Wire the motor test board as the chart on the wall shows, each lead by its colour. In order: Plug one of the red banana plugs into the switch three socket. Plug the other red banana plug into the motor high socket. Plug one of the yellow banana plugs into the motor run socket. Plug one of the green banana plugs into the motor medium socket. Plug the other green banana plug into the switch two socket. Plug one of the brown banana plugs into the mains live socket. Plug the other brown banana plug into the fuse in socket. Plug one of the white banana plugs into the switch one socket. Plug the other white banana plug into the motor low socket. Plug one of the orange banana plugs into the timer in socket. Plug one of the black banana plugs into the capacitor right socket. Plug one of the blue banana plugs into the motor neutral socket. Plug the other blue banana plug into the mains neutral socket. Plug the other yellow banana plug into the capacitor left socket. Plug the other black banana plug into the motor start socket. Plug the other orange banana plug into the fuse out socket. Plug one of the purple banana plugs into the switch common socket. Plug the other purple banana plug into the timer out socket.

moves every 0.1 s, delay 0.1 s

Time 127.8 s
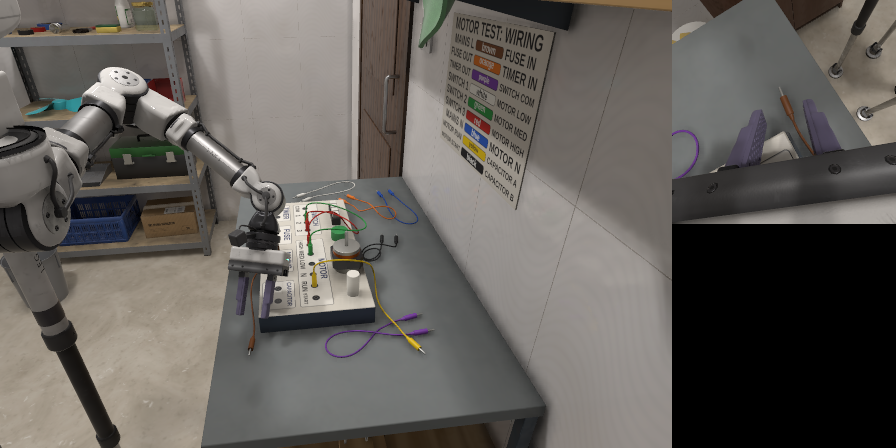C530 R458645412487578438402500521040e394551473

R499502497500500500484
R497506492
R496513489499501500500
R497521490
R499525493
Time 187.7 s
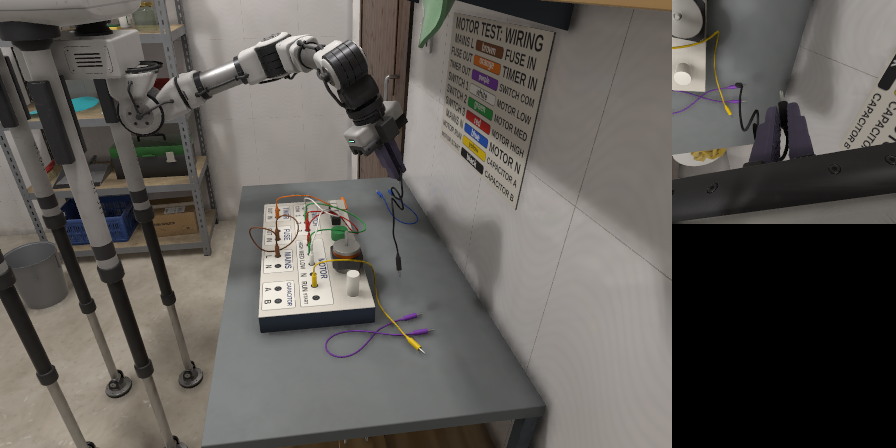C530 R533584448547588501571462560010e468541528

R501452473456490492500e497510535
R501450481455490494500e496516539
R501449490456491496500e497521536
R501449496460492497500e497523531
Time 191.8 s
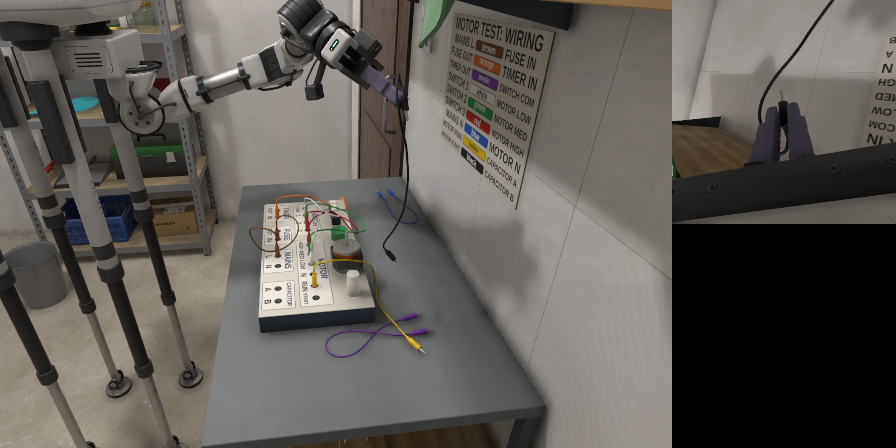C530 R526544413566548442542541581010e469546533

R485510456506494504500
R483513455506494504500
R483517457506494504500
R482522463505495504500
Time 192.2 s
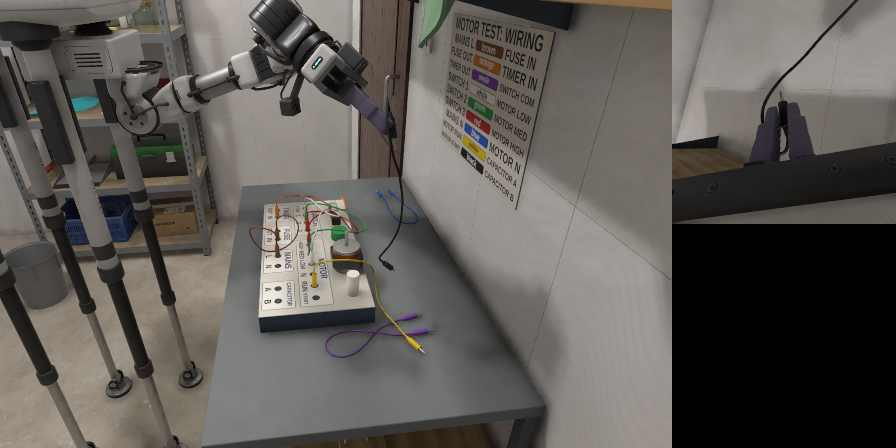C530 R520549395567557452532536588010e468541511

R481527470505495504500e492501463
R480531479505495503500e493502471
R479533485505495503500
R478536493506495504500
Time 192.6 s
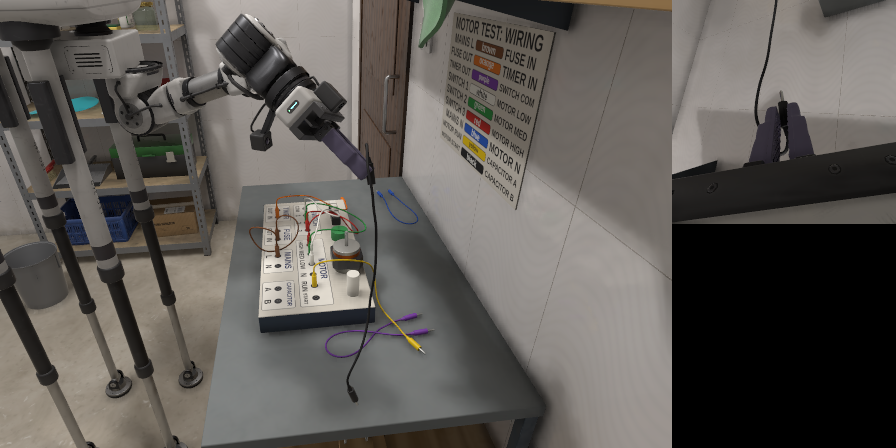C530 R511560383568563462523530592010e464542494

R478536500506495504500
R476537508506494504500e501507496
R475538515506494504500e502505501
R473538523506494504500
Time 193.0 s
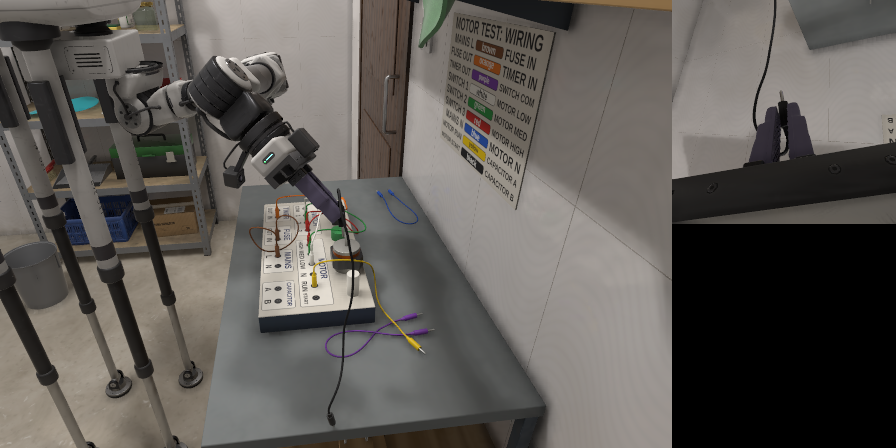C530 R501576384567569474514523596010e464546489

R472539531506494504500
R471539537506494504500
R470540539506494504500e508510518
R470540540507493504500e506509514
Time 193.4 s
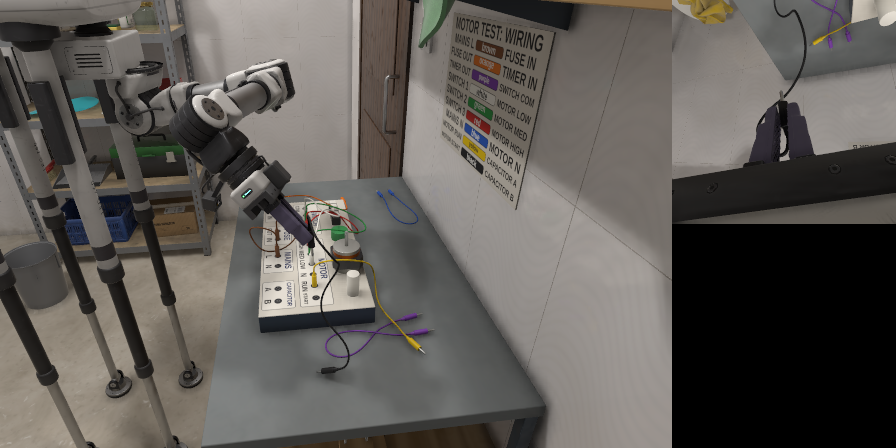C530 R489593398565575485505516599010e467550495

R472542541507493505500e506511514
R474544540507493505500e506515513
R476544538507493504500e505517509
R478545533506495503500e505520509
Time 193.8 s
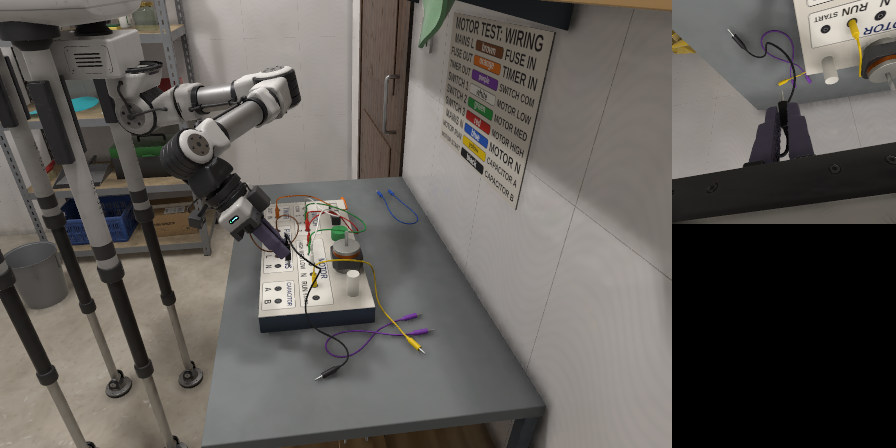C530 R478610415561579498495506600010e470555501

R482545528504496503500e504522507
R486543521e503520506
R489538514501499501500
R492531509
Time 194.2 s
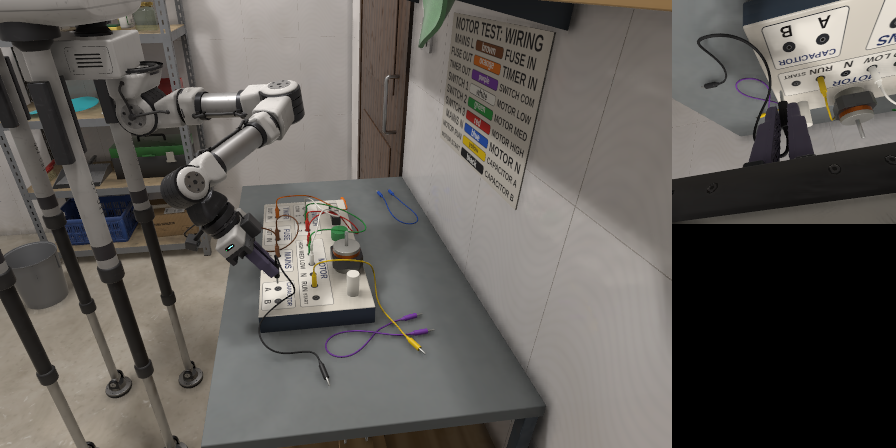C530 R470629426559581505490501599010e471563504

R495523505
R498514502
R500508501
R500503500
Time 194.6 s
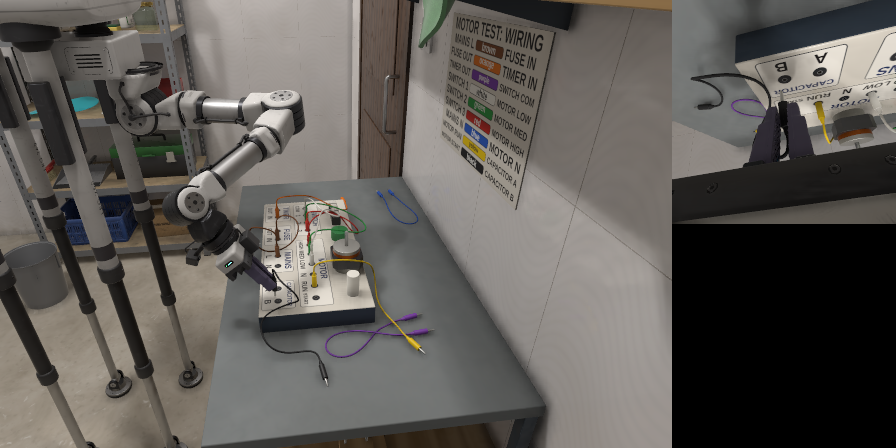C530 R468637428559581506490501599010e472569504

hold
hold
hold
hold
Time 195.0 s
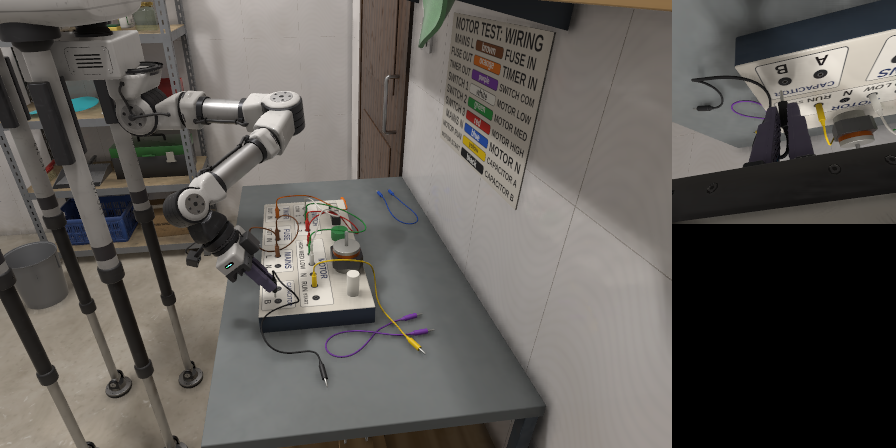C530 R468638428559581505490501599010e472570504

hold
hold
R501502502501500500500
R502505503502500499500
R503507503
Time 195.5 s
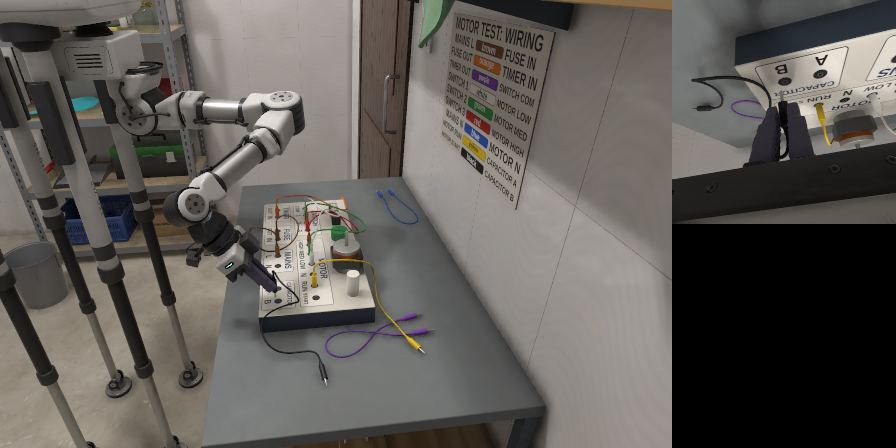C530 R469638428559581506490500599010e472570504

R502508503e500501500
R501507502e500500499
R500506500
R500506500
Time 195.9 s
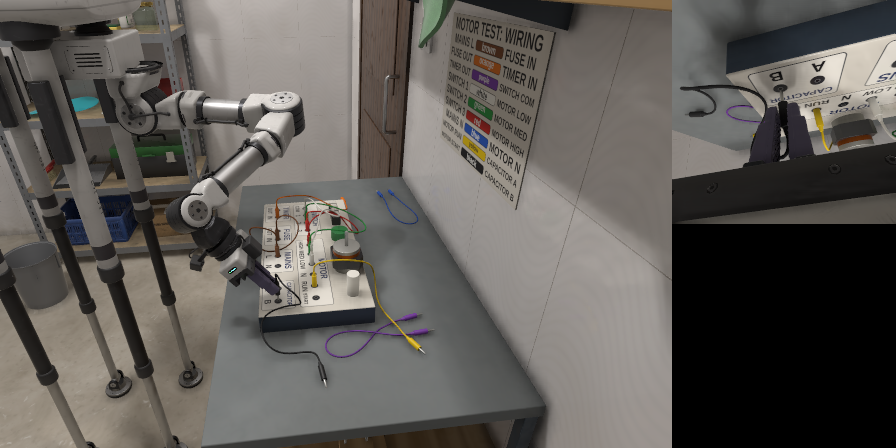C530 R469641430559580507490499599010e472571504

R500505500
hold
hold
hold
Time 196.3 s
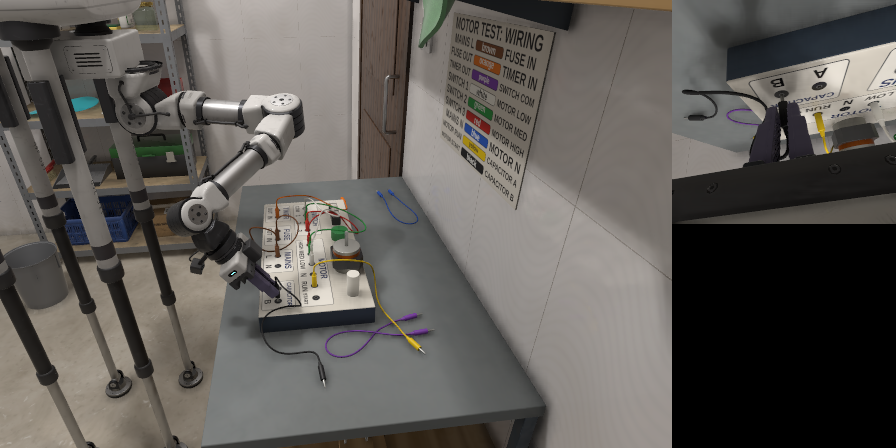C530 R469643430560580507490499599010e472572504

hold
R501501500500500500500
R501502500
R501506500
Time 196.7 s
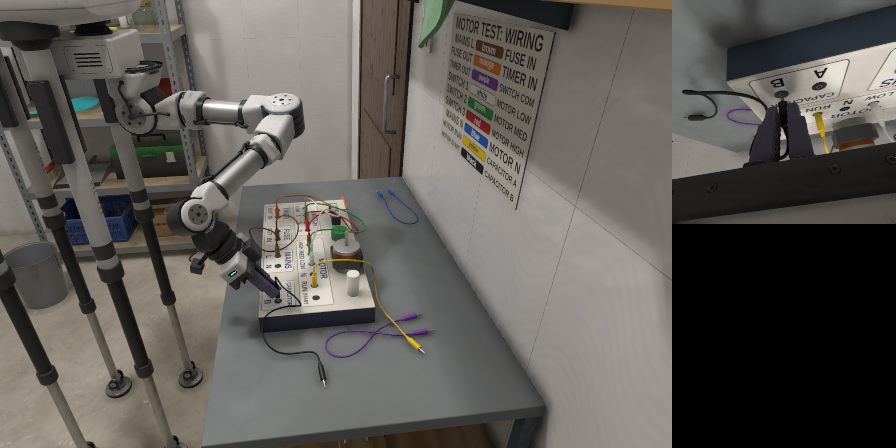C530 R469643430560580507490499599010e472572504

R501511500
R501514500
R501514500
R501513500
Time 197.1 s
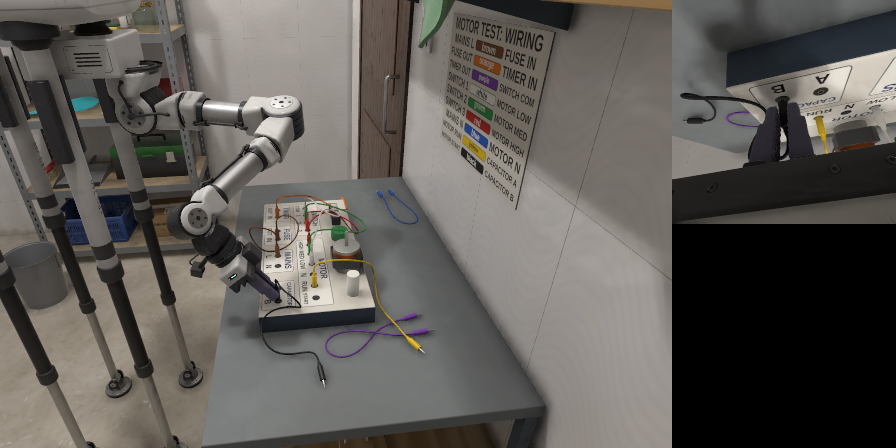C530 R469645430560579507490499599010e471573503

hold
hold
hold
hold
hold
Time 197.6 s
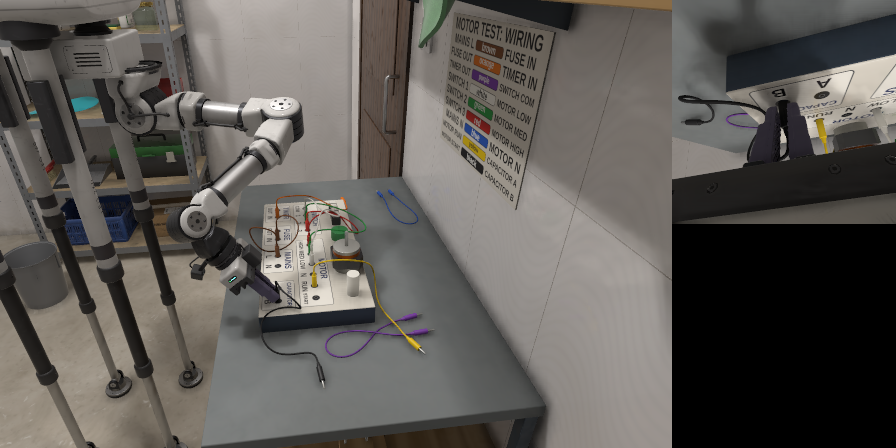C530 R469646430561579507489499599010e471574503

hold
hold
hold
hold
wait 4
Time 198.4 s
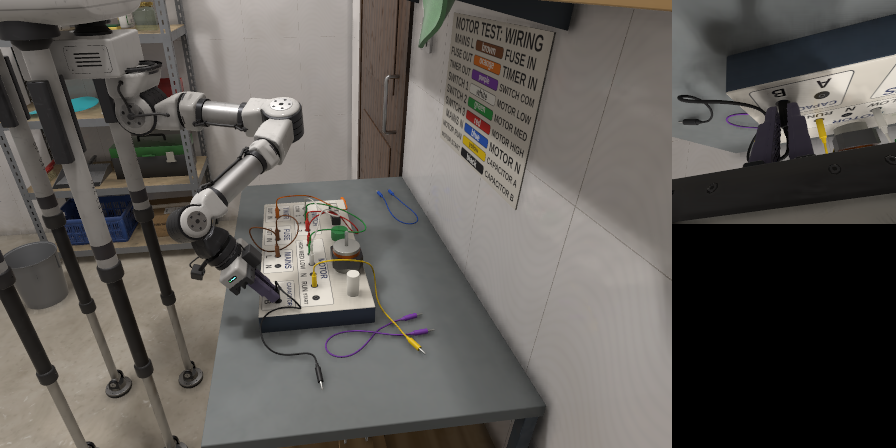C530 R469646430561579507489499599010e471574503

hold
hold
hold
hold
R501506500
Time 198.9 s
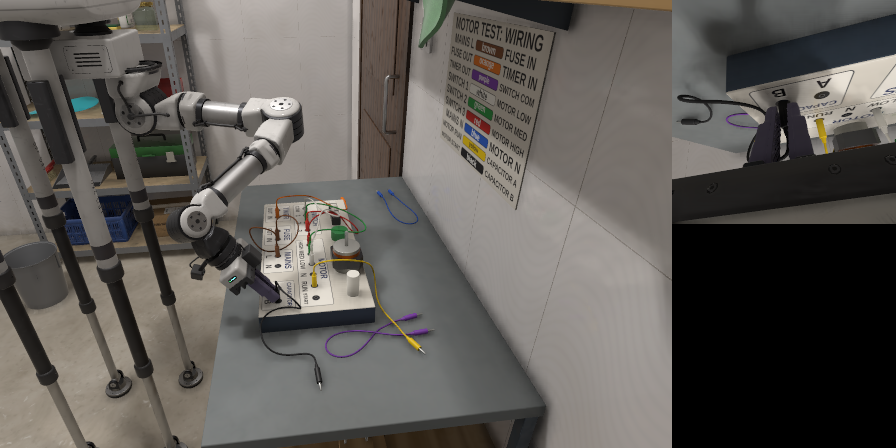C530 R469646430561579507489499599010e471574503

R501502500
R501500500e500495500
R501499500e500495500
hold
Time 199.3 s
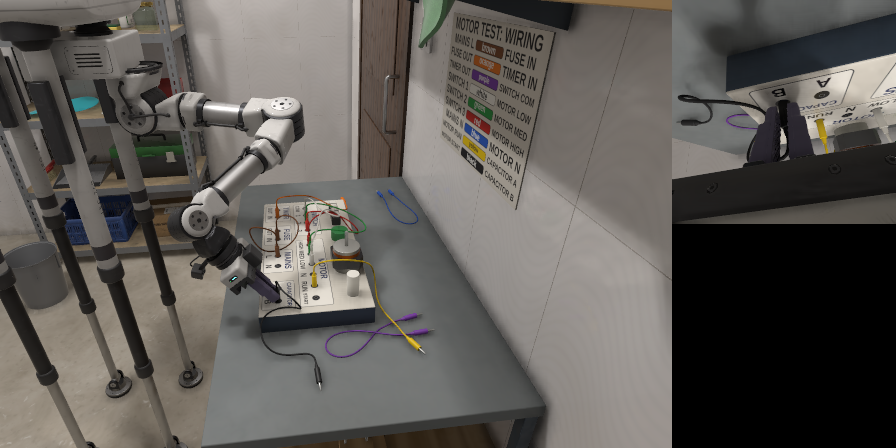C530 R469646430560580507490499599010e472573503

hold
hold
hold
hold
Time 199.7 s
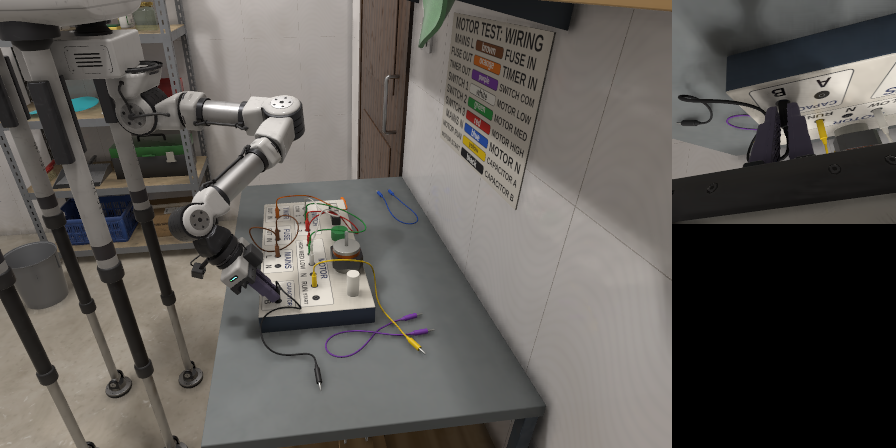C530 R469646430559580507490499599010e472573504

R500499500500500499510
hold
hold
hold
R499500500
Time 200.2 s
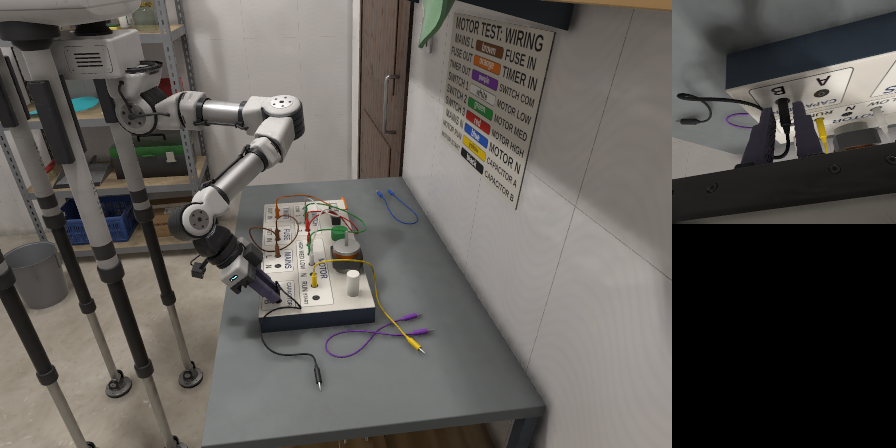C530 R469645430560580507490499599020e472573504

R497496500
R493490499
R485481498
R479473497e497478489
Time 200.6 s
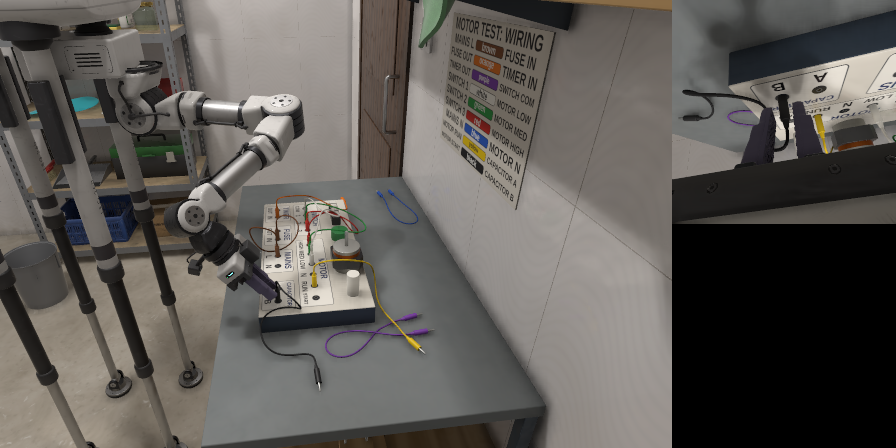C530 R467642429560580507489499599020e471572503

R474466497501500500500e494456483
R473461499502501501500e491451484
R480463508505503502500e492456496
R492469520510505504520e493457509
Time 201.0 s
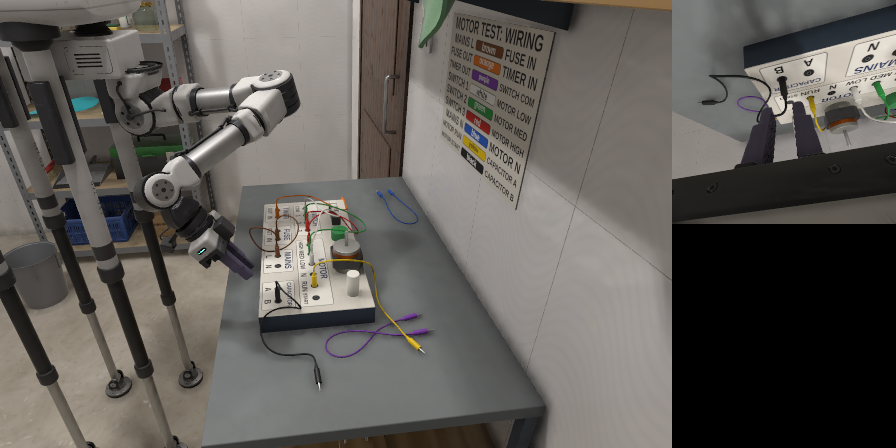C530 R457627429560580508491497600020e469557498

R508477534515508505500e496464525
R520485545518510506500e500475539
R528494552519511508500e502485550
R532498556518511508500e499487552
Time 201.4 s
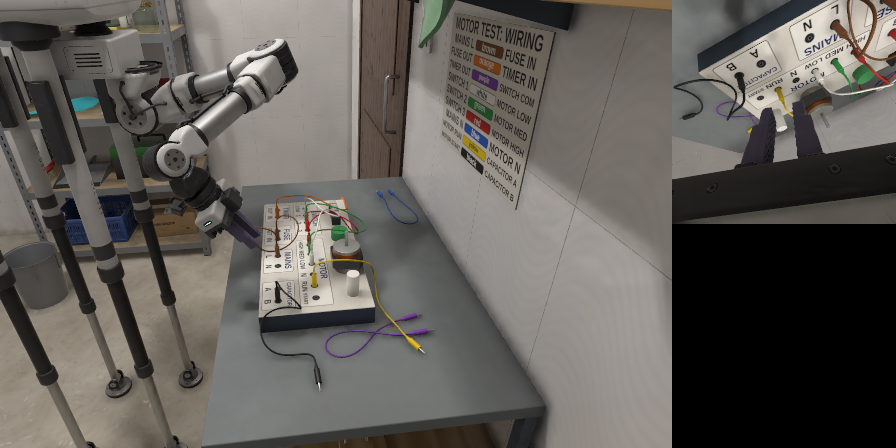C530 R462618444555581518505475597027e468543507

R534500558518511508500e496489553
R534500558518511509500e493490551
R534501558517510510500e494503552
R534500558517510510500e493508551
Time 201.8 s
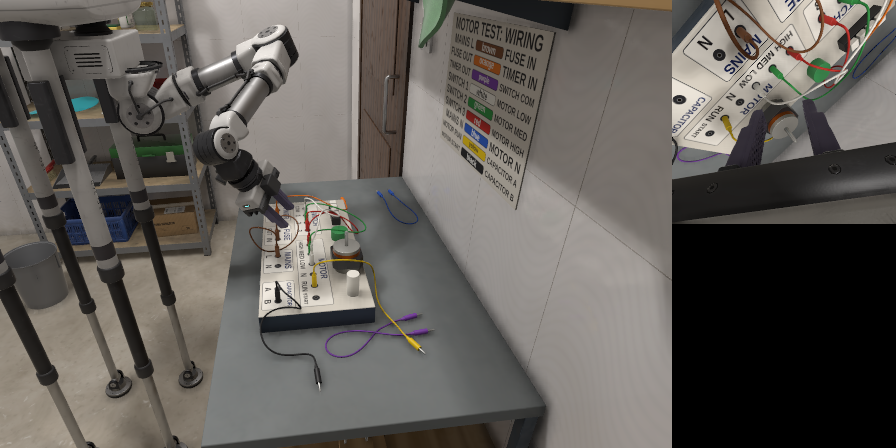C530 R476618469548582531525453585040e466538530

R534500558517511511500e488501545
R534500557516511511500e485493538
R534500557515511511500e485498536
R534500558515511512500e487508536
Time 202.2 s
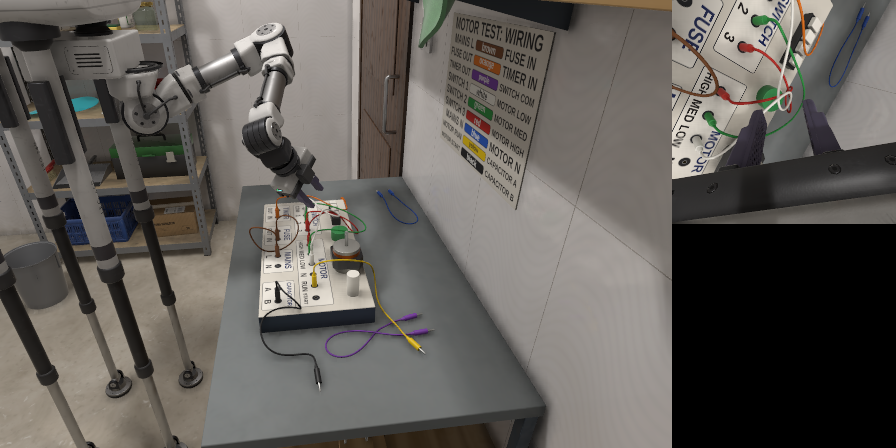C530 R491618493541580543546441567040e462538550

R534500557515510513500
R534500557515510513500
R533500557514510514500
R534499557513510515500
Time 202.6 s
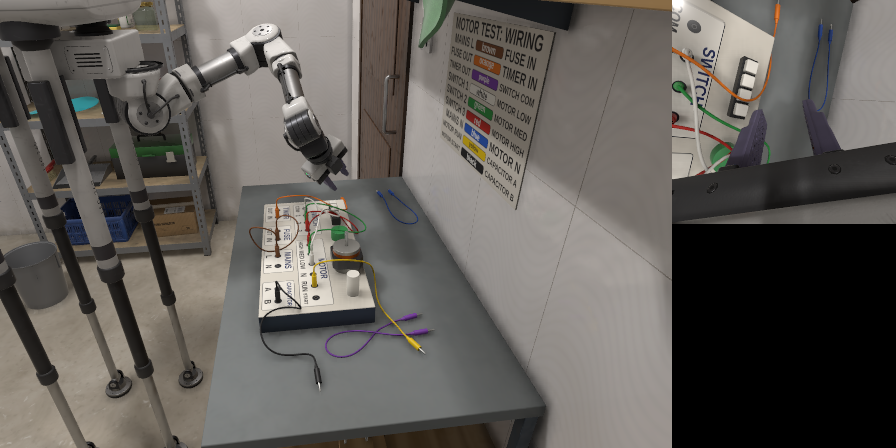C530 R505619518533577554566440545040e456540563

R535499557513510515500e494508514
R534500556513510515500
R533501555512510516500
R533502554512510517500
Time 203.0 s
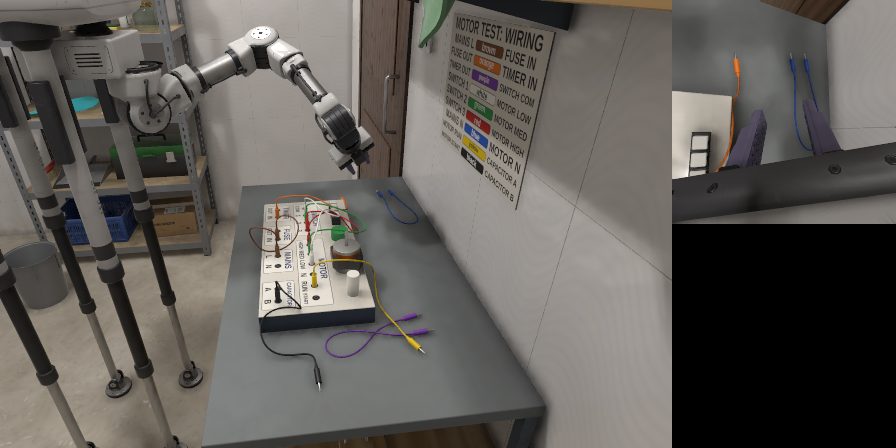C530 R520619542524573564584451524040e453542569

R531509550511509517500
R527519543511509517500e512515490
R522531533510509518500e516522486
R518539525510509518500e519530483
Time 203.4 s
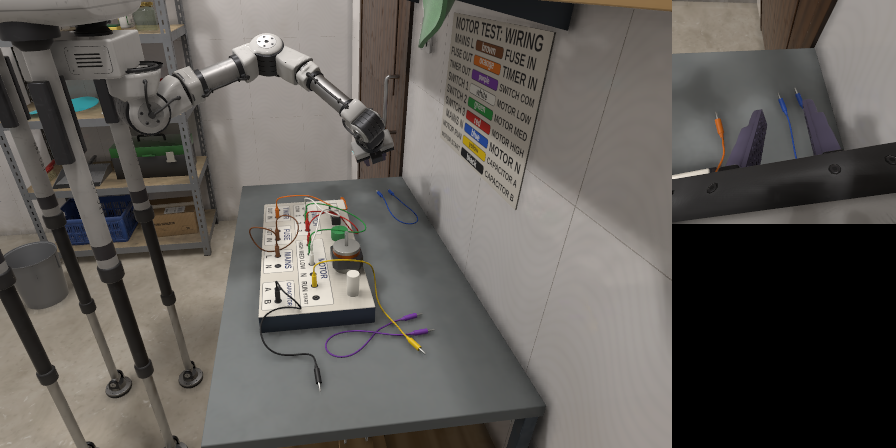C530 R532624563514567573596473506040e456547568

R514542518509507517500e517533482
R510539512507506514500e516533482
R507529507505505510500e511525486
R504519503503503506500e506514490
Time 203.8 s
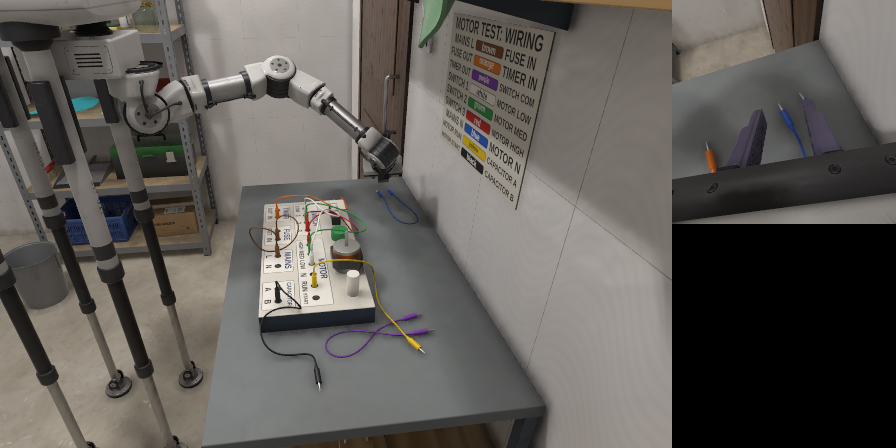C530 R537641570506560580600496495040e463560561

R502509501501501503500e503508495
Re500502499
hold
hold
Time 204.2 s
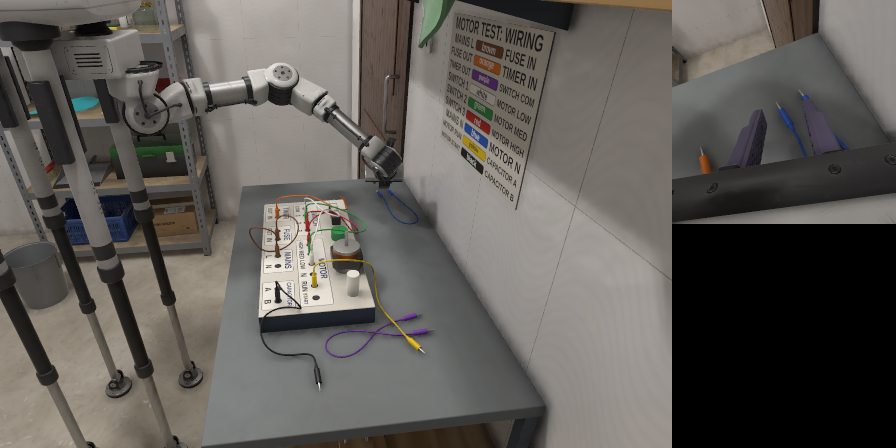C530 R538644571505559581600500493040e465564558

hold
R500506503500501500484
R499513506e498512506
R498521510500501500500e497521509
R498524512500501500500
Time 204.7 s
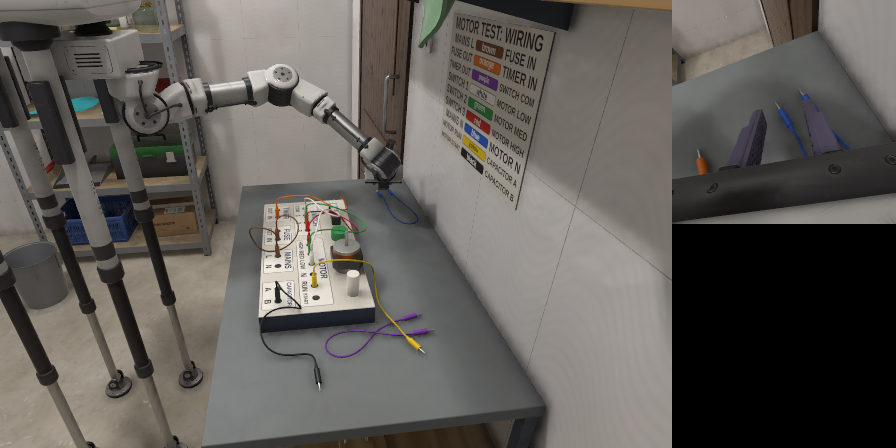C530 R538647572506559581600500493040e465566559

R499522509
R500517506
R500512502500501500500
R500507501
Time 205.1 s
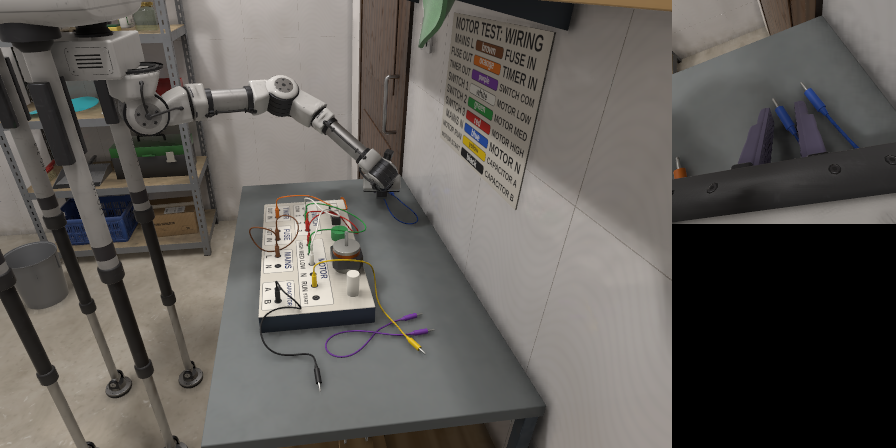C530 R537656576507559580600500492024e464573561

R500503500
hold
hold
R500500500500500500476
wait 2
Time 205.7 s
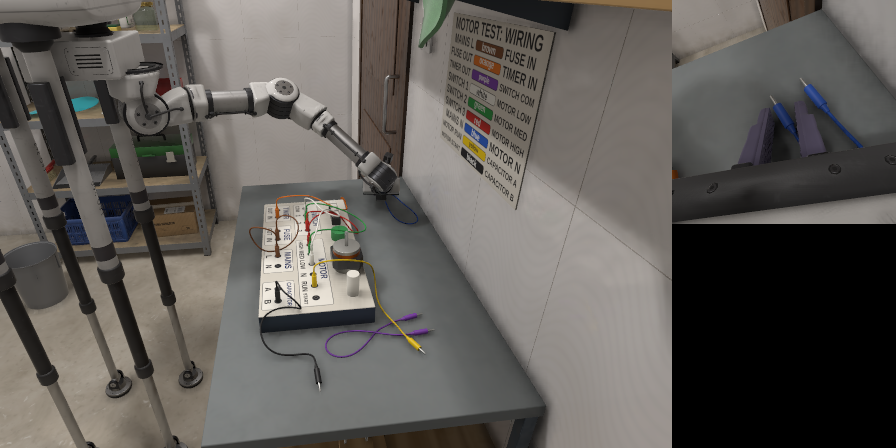C530 R538658576507559580600500491024e464575561

hold
hold
hold
hold
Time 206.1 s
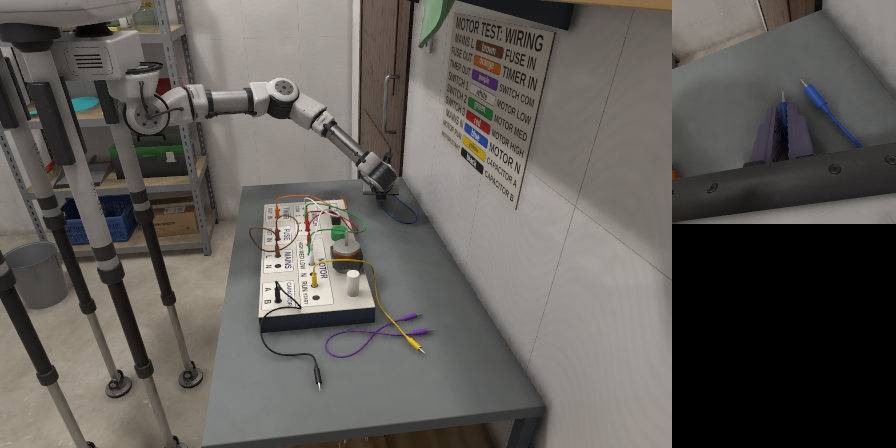C530 R538657576507559580600500491009e464575561

hold
R500497500
R500493500
R500485500
R500478500499500499500
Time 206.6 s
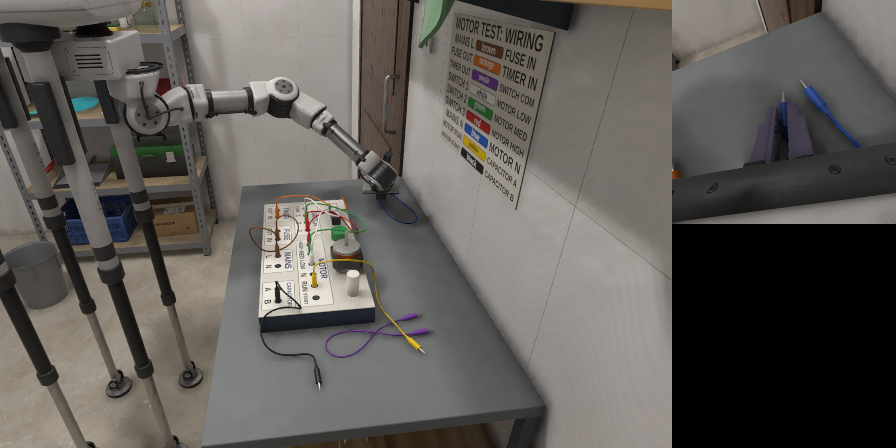C530 R538656576507559580600500491009e464574561

R500469497498499497500
R500462493497497494500e495472507
R499456487496496490500
R499452481493494486500
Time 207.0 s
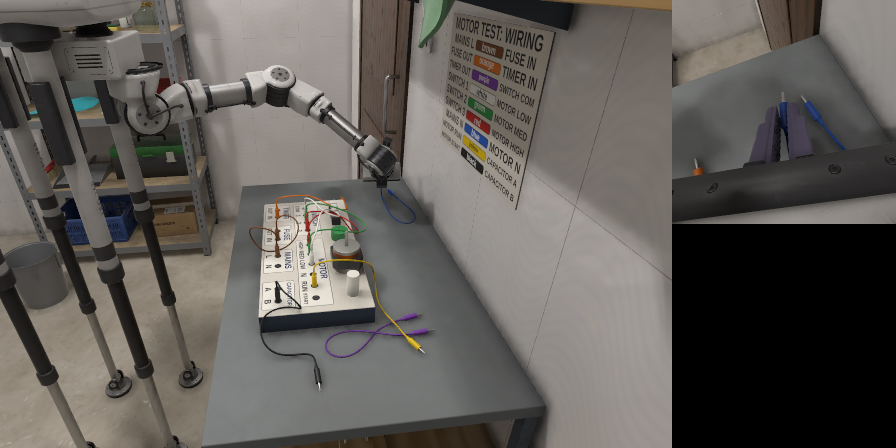C530 R538644575509561579600495493009e462565564

R498450475490492483500
R498449469488490480500e486469510
R497453463486489478500e488472507
R496458457485488477500e490478505
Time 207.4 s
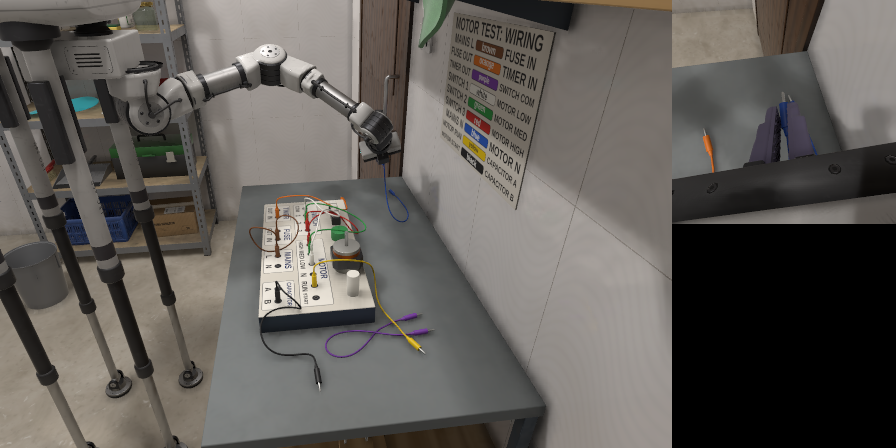C530 R537623564517568571595471505009e456552569

R494464452484487478500e493486503
R494469448483486479500e497492500
R495477444482486480500e502496495
R496483441482487482500e507499490
